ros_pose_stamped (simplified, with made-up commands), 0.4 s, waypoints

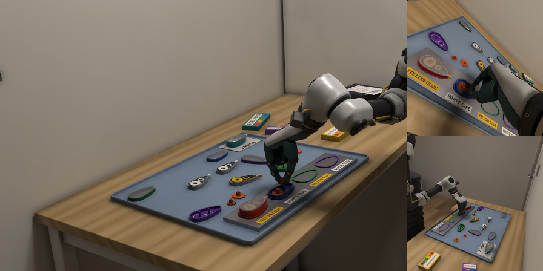R 281 -389 53, 0 1 -100, 25 -97 -1, 0, tips 15 37 124, 16 57 126, 7 44 66, -10 41 59, -21 40 54. Base. Camera 1127 418 546, -58 -75 -31, -77 63 -8
pose: {position: {x: 0.2810, y: -0.3886, z: 0.0530}, orientation: {x: -0.992, y: -0.127, z: 0.001, w: 0.003}}
gripper: {position: 0.0000}
thumb: {thumb_x: 0.0153, thumb_y: 0.0367, thumb_z: 0.1244}
index: {index_x: 0.0163, index_y: 0.0568, index_z: 0.1256}
middle: {middle_x: 0.0067, middle_y: 0.0440, middle_z: 0.0659}
ring: {ring_x: -0.0097, ring_y: 0.0412, ring_z: 0.0593}
little: {little_x: -0.0214, little_y: 0.0404, little_z: 0.0536}
base: {forward: 0.0000, left: 0.0000, turn_left: 0.000}

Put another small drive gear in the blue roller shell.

pose: {position: {x: 0.2777, y: -0.3880, z: 0.0508}, orientation: {x: -0.994, y: -0.106, z: 0.000, w: 0.000}}
thumb: {thumb_x: 0.0173, thumb_y: 0.0427, thumb_z: 0.1224}
index: {index_x: 0.0163, index_y: 0.0508, index_z: 0.1236}
middle: {middle_x: 0.0066, middle_y: 0.0439, middle_z: 0.0658}
ring: {ring_x: -0.0098, ring_y: 0.0414, ring_z: 0.0591}
little: {little_x: -0.0207, little_y: 0.0404, little_z: 0.0540}
